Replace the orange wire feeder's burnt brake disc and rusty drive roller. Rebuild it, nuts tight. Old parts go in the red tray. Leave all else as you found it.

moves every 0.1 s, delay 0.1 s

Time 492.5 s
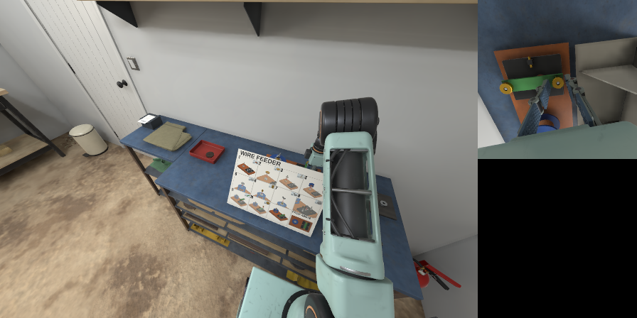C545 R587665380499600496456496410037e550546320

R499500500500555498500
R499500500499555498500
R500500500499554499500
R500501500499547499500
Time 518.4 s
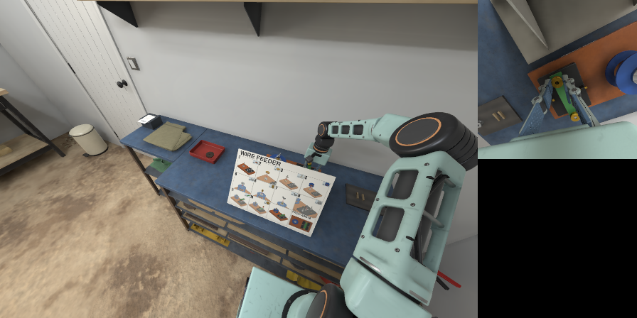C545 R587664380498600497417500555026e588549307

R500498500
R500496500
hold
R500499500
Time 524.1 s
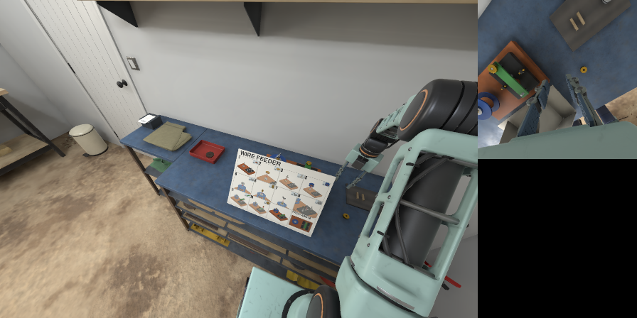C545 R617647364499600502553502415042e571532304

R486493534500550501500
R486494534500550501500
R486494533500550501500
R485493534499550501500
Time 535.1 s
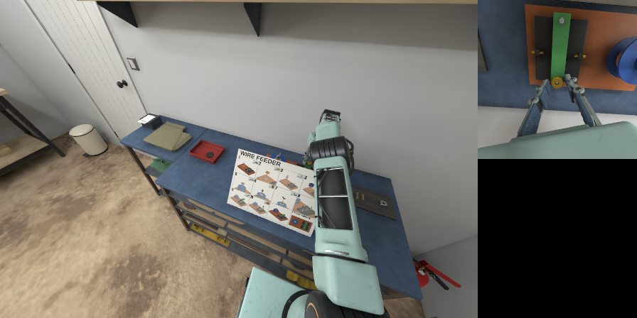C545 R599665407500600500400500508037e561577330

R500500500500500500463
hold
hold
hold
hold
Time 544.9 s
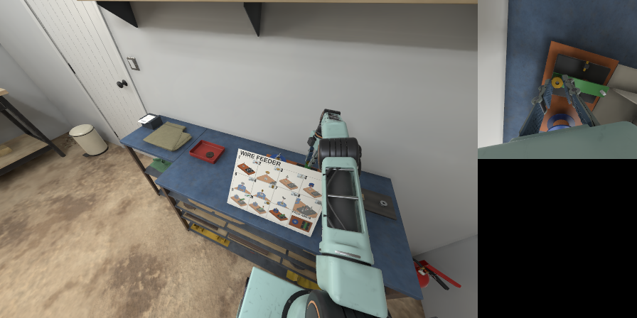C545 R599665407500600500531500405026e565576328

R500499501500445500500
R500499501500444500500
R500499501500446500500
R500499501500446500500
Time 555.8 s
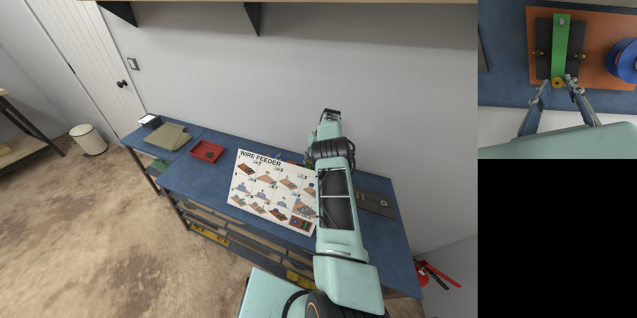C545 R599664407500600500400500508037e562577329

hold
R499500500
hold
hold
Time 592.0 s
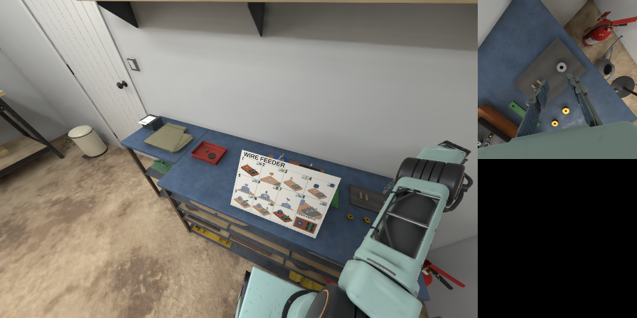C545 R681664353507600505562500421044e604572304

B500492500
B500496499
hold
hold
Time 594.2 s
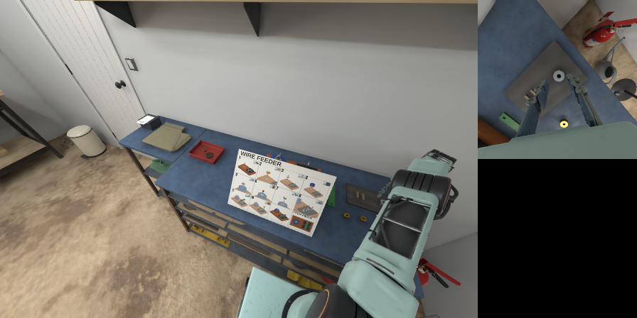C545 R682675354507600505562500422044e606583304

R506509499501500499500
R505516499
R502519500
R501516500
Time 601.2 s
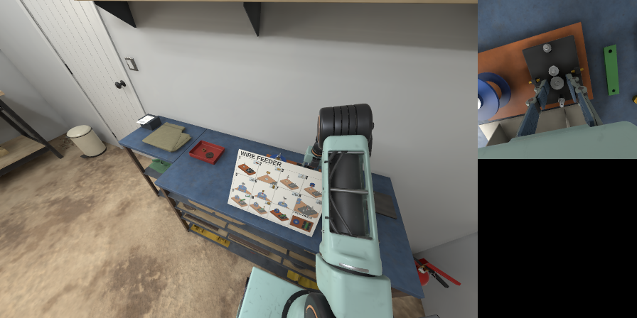C545 R591672389504599509592500461044e553550322

R500493500
R500486499
R501473499
R506464497499500500500
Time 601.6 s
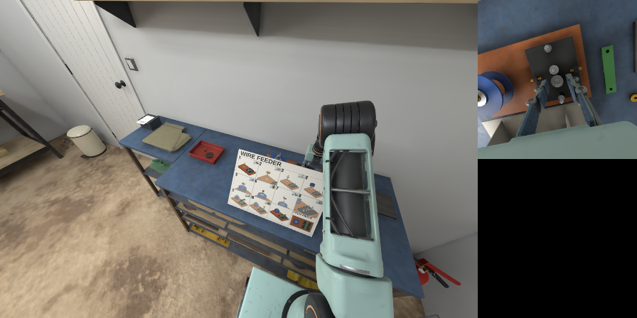C545 R591665389504599509592500461044e552546320

R520473488498500501500
R534489479497500501500
R541504474496500502500
R542511473496500502500
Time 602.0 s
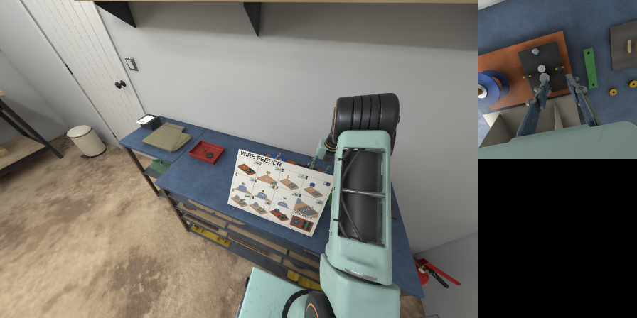C545 R604658381502600505592500461044e559542316

R543514473497500501500
R540515474497500501500e523512500
R533521478497500501500
R525528484
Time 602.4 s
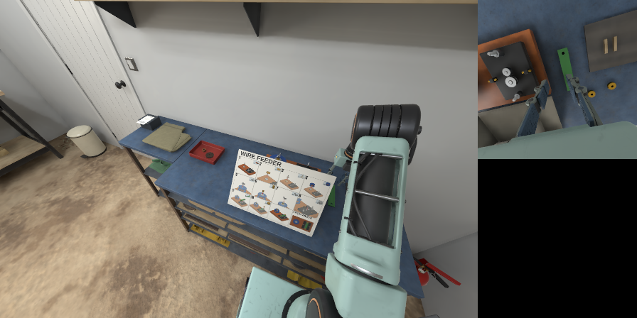C545 R621666370500600501592500461044e571548316

R513528492499500500500
R505522497
R501515500
R500508500
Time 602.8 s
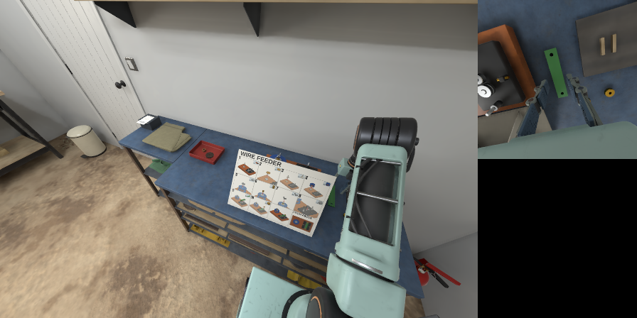C545 R625675368500600500592500461044e575554317

hold
R500501500
R500500500
hold
R500500500500500500504
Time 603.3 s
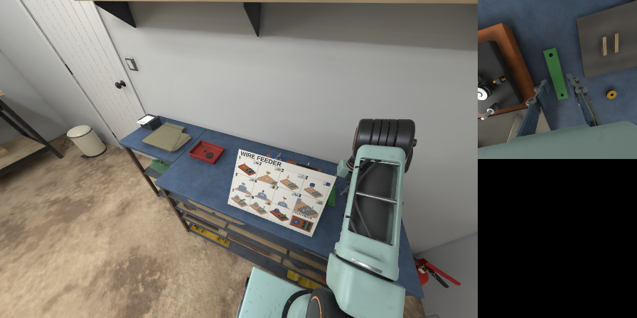C545 R625677368500600500592500461044e575555318

R500505500
R500511500
R499516500
R499519500
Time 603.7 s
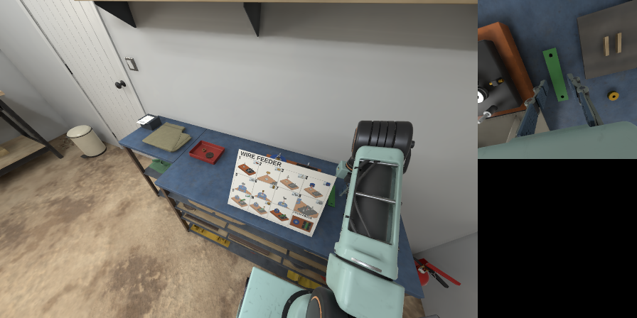C545 R625681368500600500592500461048e576558319

R500515501
R500509500
R500503500
hold
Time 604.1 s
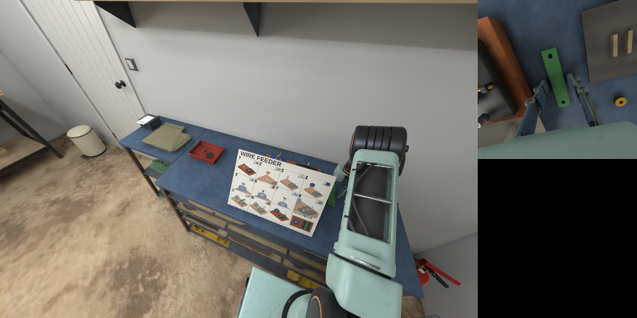C545 R624686368500600500592500461048e576561320

R500500500
hold
R500500500500500500460
R500500500500500500460
R500500500500500500460
R500500500500500500461
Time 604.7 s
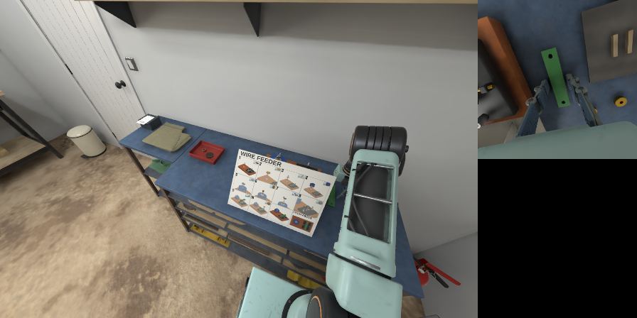C545 R625686368500600500592500461033e576561320

hold
hold
hold
hold
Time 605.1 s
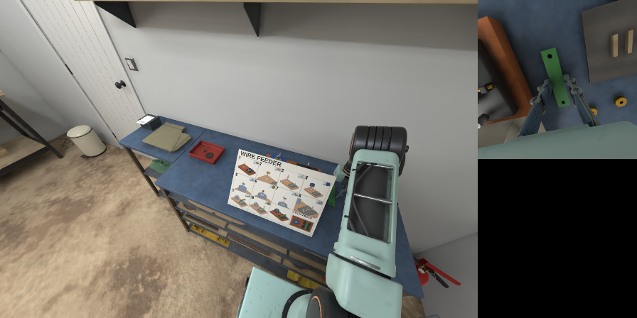C545 R625686368500600500592500461031e576561320

R500494500
R500486500
R500474500
R499466500
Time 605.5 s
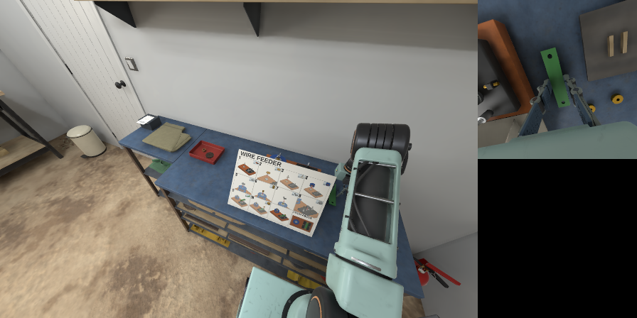C545 R624680368500600500592500461031e575556318

R495461504
R489461508
R479468517
R471475524
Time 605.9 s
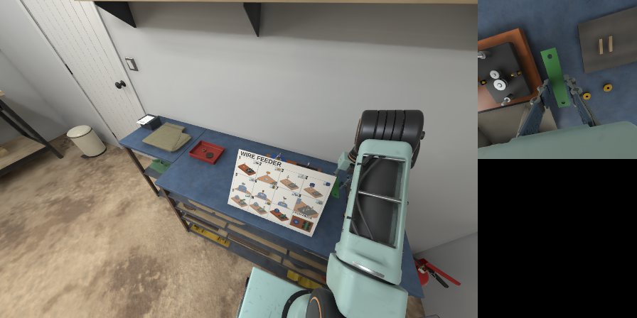C545 R621665371500600500592500461031e572549316

R466479528
R465481529e476500507
R463482529
R463484529
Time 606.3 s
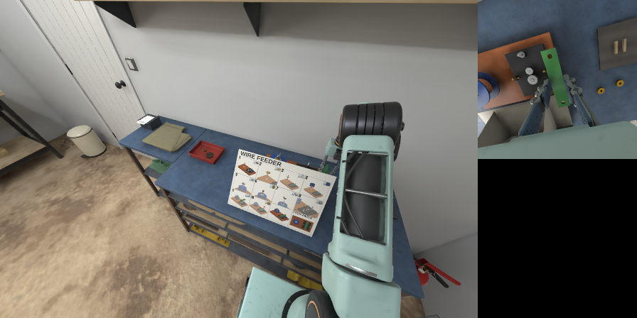C545 R606655383500600500592500461031e562546318

R468494526
R474507521
R485515512
R495517504
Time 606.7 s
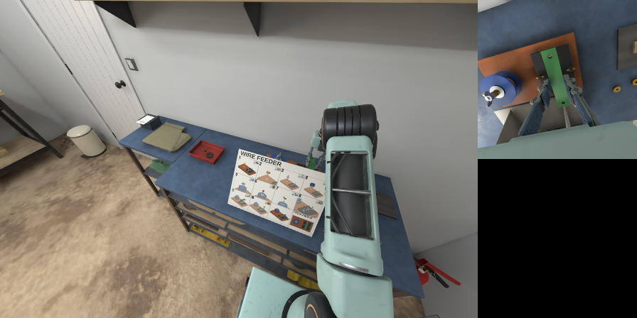C545 R593656393500600499592499461031e555551322

R500513501
R500508500
R500503500
hold
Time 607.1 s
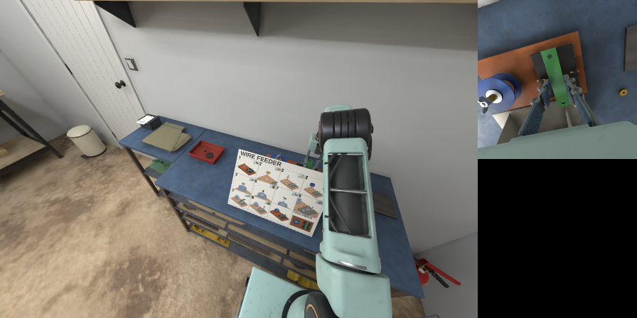C545 R593660393500600500592500461031e556553323

R500500500
hold
R500500500
R500502500500501500500
R500504500
R500505500
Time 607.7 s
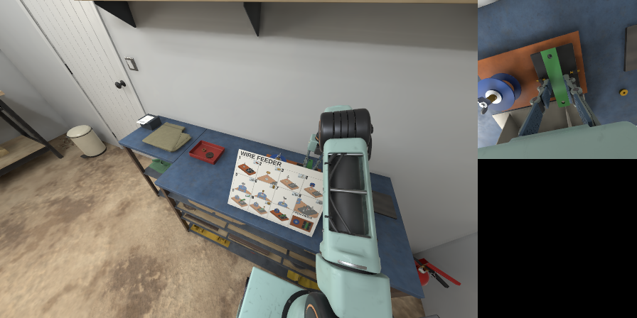C545 R593660393500600500592500461031e556553323

R500505500
R500504500
R500503500
R500503500
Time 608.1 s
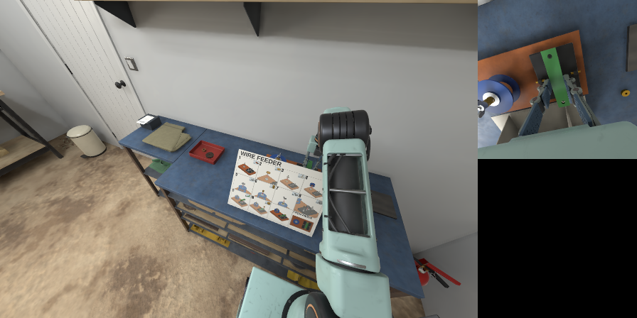C545 R593662393500600500592500460031e556554324

R500503500
hold
hold
hold
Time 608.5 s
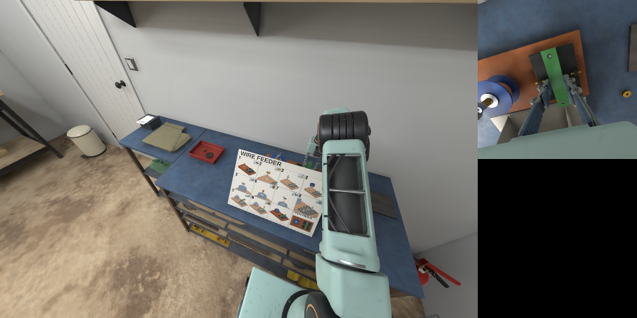C545 R593663393500600500592500460031e556555324

R500505500
R500509500
R500509500
R500507500
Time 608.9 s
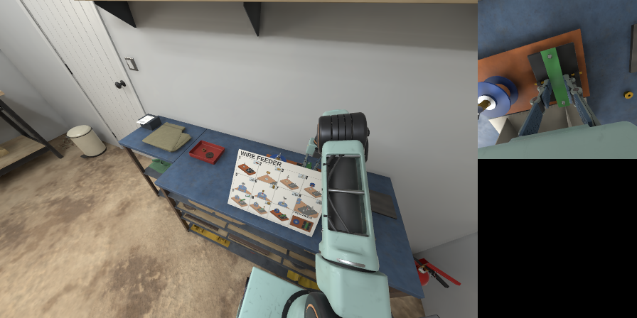C545 R593666393500600500592500460031e556556325

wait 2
R500501500
hold
R500501500500500500514
hold
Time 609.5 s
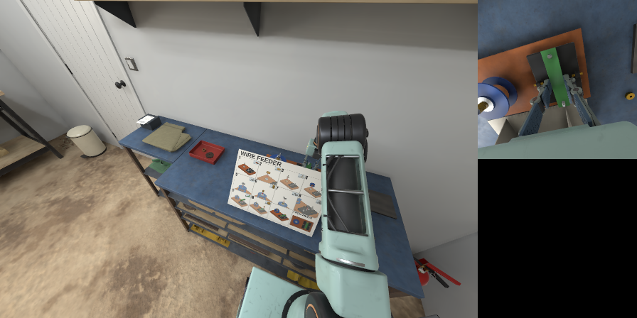C545 R593667394500600500592500460031e556557325

hold
hold
hold
hold
R500496500
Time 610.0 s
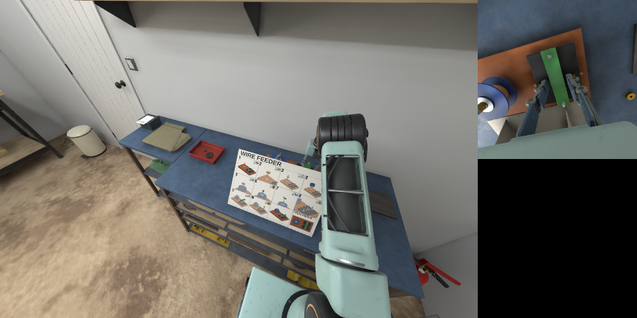C545 R593667393500600500592500460045e556557325

R500490500
R500480500
R501468499
R507465492500498500500
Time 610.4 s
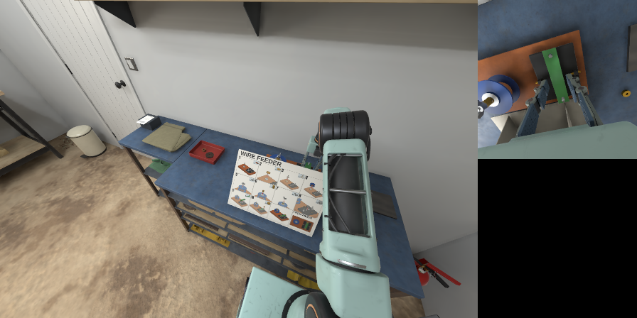C545 R593659393500600500592500460045e556552323

R517471481500494500500
R526486471500491500500
R531500466500489500500
R534508464499488500500e516489488
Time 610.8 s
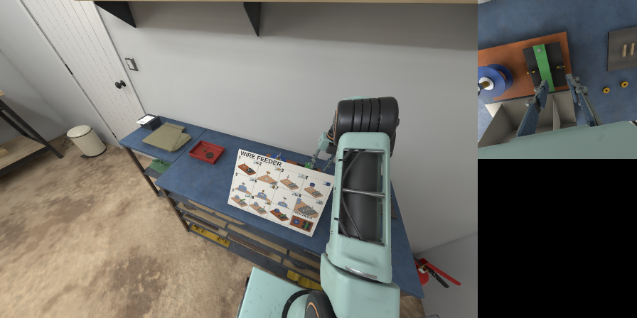C545 R603652382500600501596500472045e560542316

R534510464499488500500e517492489
R534510463499488500500e519492487
R534510462500488500500e521493487
R534510463500488500500
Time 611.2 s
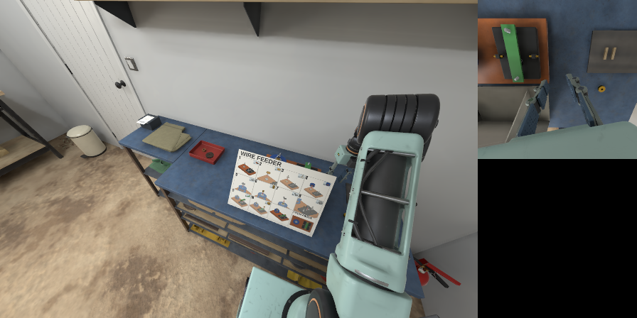C545 R616656368500600500599500488045e566540312

R535510462500488499500
R534510463500488499500
R533510463499488500500
R534510462499488500500
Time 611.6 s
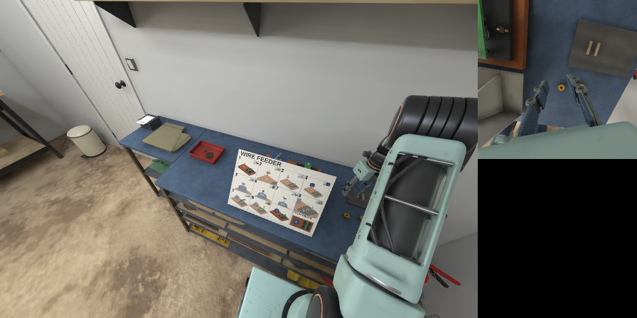C545 R631660351500600500600500507045e577538306

R534510464500488500500
R530515468500490500500
R523524474500492500500
R514527484500495499500
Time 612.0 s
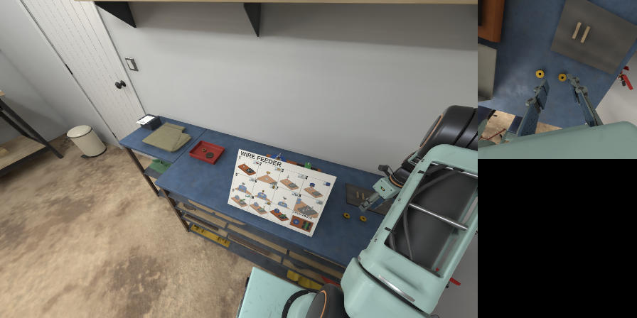C545 R646668335499600500597501525045e591541298

R506523493500498499500
R502518498
R501512500
R500506500
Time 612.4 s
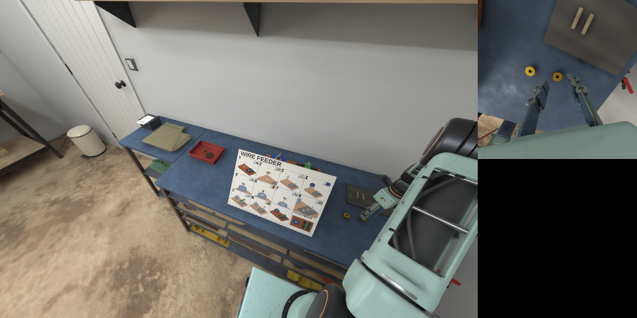C545 R648676333500600500596500527045e594545299

hold
hold
hold
R500505500500500500497
R500510500
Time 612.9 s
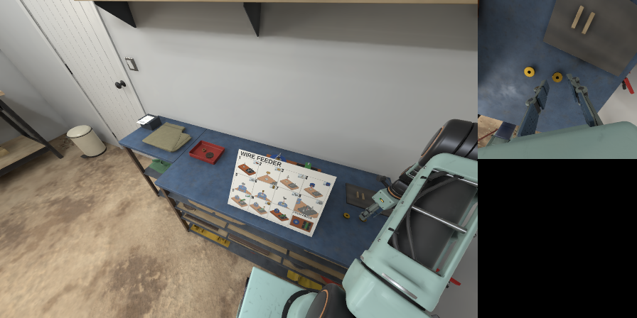C545 R647677333500600500596500527045e594546299

R500515500
R500517500
R500514499
R500509499
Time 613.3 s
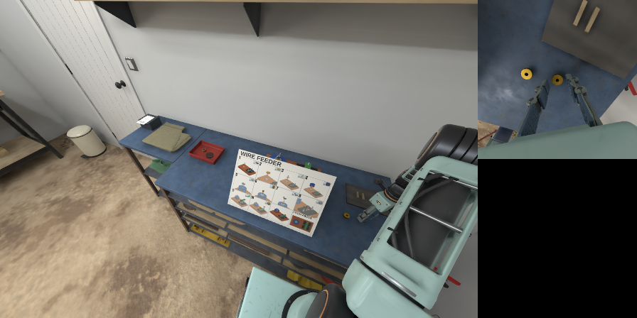C545 R648683333500600500596500527042e596550300

R500504500500499500500
hold
R500500500500500500500
hold
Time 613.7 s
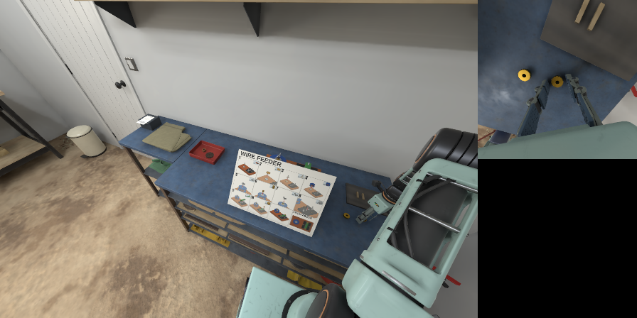C545 R648685333500600500596500527042e597551300

R500500500500500500460
R500500500500500500460
R500500500500500500460
hold
hold
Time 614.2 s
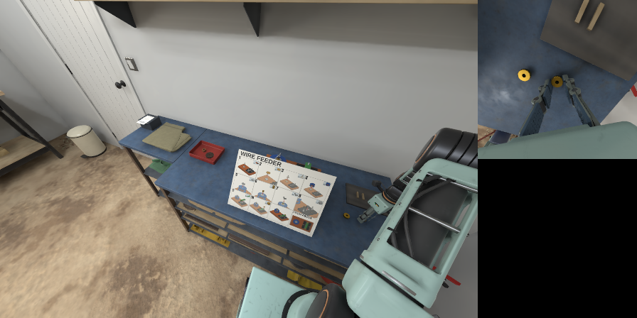C545 R648685333500600500596500527026e597551300

hold
hold
hold
R499493501
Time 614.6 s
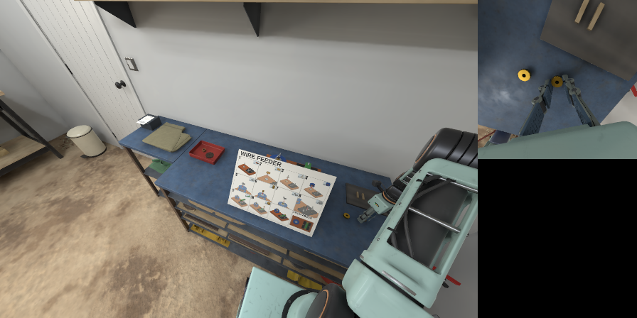C545 R648685333500600500596500527026e597551300

R499485502500499500500
R495475508500493500500
R489469516500486500500
R482473527499476500500e483487505
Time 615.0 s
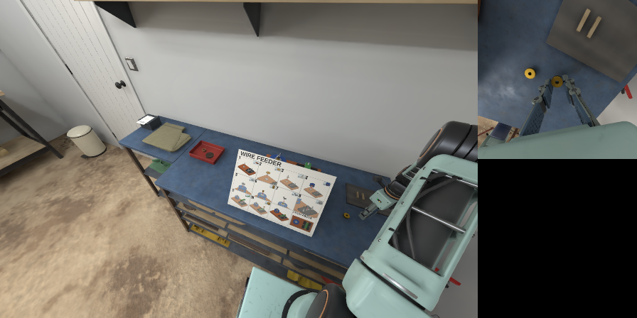C545 R646677336500600500594500534026e595547299

R476479537499468500500
R474484541500465500500
R474485541500465500500
R473485541500464500500
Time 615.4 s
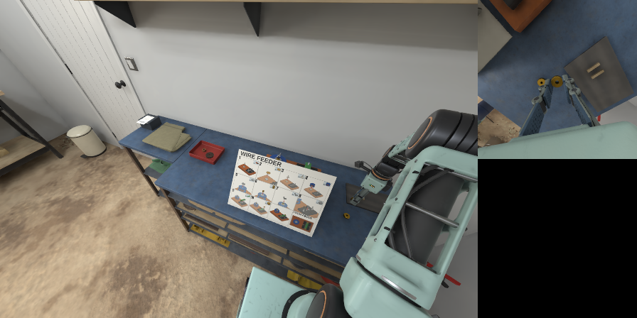C545 R636668351500600500567500574026e588543302

R473485542500464500500
R473485542500464500500
R473485542500464501500
R473486541501464501500
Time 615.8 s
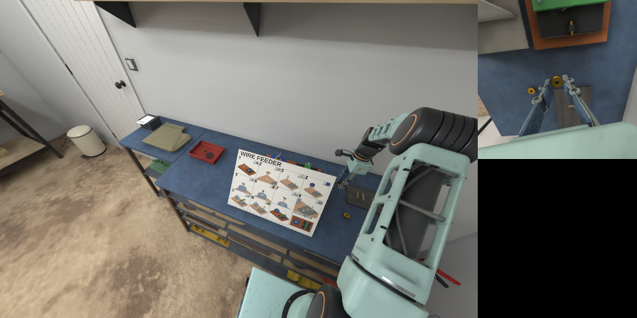C545 R622661372500600499510501599026e584546308

R473485540501465500500
R473485541501464500500
R473485542500464500500
R474486541500465500500
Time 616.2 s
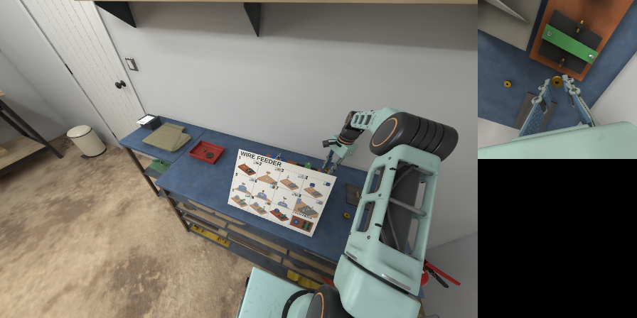C545 R612655388500600499463501593026e582550312

R474487541501465500500
R477498536501468500500
R481510530500473500500
R488518519500484500500
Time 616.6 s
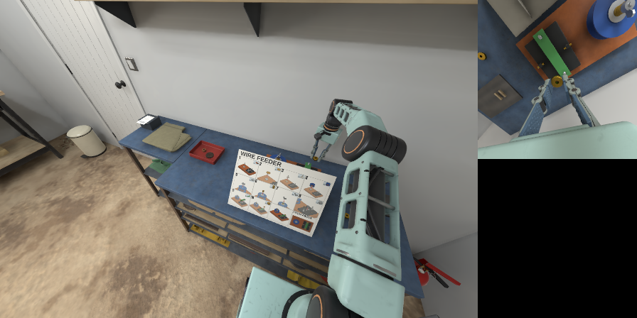C545 R601652405500600499422500563026e577564321

R496520507501495500500
R500514501
R501509500
hold
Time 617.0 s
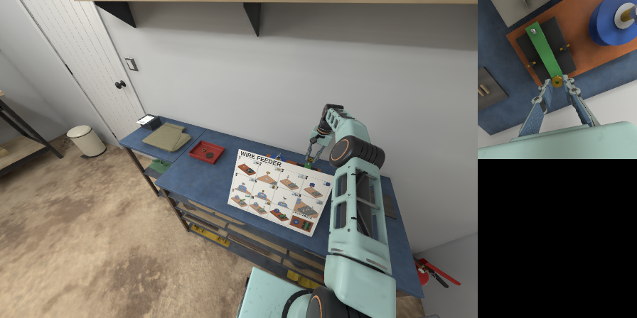C545 R599659408500600500417500556026e574574325

hold
R500499500
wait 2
R500502500
R500504500
